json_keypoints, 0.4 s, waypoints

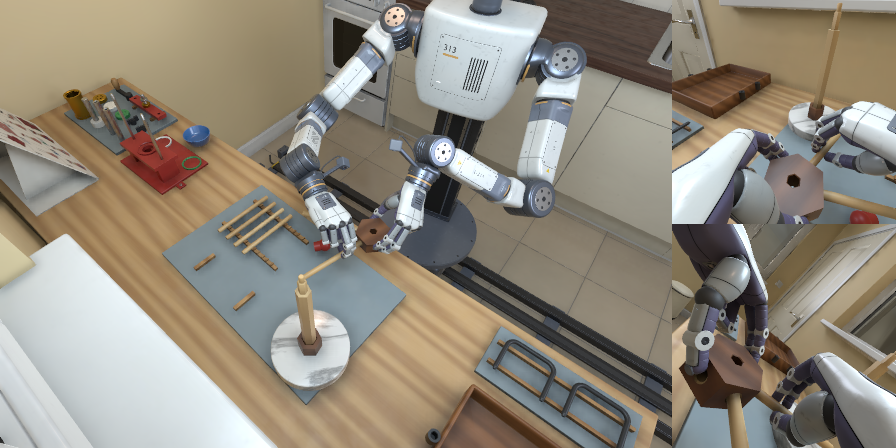R 710 -52 125, 32 39 -86, 39 78 50, 8, tips 15 36 124, 24 58 125, 6 58 125, -10 43 57, -21 41 52. L 633 -5 134, 35 -51 -79, -82 -57 1, 68, tips 15 -5 124, 23 -88 125, 6 -88 125, -10 -43 56, -22 -42 51. Base. Camera 1157 174 850, -54 -30 -78, -49 87 0
{"right": {"points": [671.5, -99.1, 228.8, 704.9, -62.6, 118.6, 715.6, -41.1, 132.4], "thumb": [15.0, 35.6, 124.4], "index": [23.7, 58.0, 125.5], "middle": [6.2, 58.5, 125.2], "ring": [-9.9, 42.8, 56.6], "little": [-21.4, 41.1, 51.6]}, "left": {"points": [591.5, 55.8, 228.2, 596.8, -30.5, 134.0, 669.3, 19.8, 133.4], "thumb": [15.1, -4.7, 124.4], "index": [23.0, -87.9, 125.3], "middle": [6.1, -88.0, 125.3], "ring": [-9.9, -42.9, 56.0], "little": [-21.9, -42.1, 50.9]}, "base": [0.0, 0.0, 0.000]}

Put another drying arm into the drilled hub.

{"right": {"points": [661.5, -94.4, 228.9, 696.3, -54.8, 120.6, 704.0, -39.3, 130.6], "thumb": [15.9, 44.3, 122.3], "index": [22.7, 52.5, 123.6], "middle": [6.0, 54.7, 123.7], "ring": [-10.0, 43.0, 56.3], "little": [-20.5, 40.2, 52.4]}, "left": {"points": [591.3, 55.9, 228.5, 602.9, -26.2, 134.2, 663.1, 15.6, 133.7], "thumb": [17.1, -32.5, 121.5], "index": [22.7, -73.4, 124.3], "middle": [6.0, -74.2, 123.4], "ring": [-10.0, -43.2, 56.0], "little": [-21.5, -42.1, 50.8]}, "base": [0.0, 0.2, 0.000]}
